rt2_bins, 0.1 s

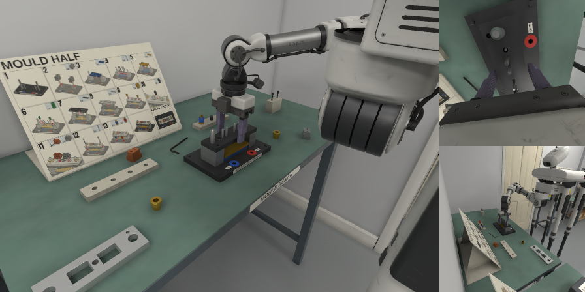R 576 -90 73, 0 0 -100, -100 -5 0, 65. Base. Camera 138 403 418, 60 -62 -51, -70 -71 4

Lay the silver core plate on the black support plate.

0 129 130 138 128 128 128 89 128 128 128
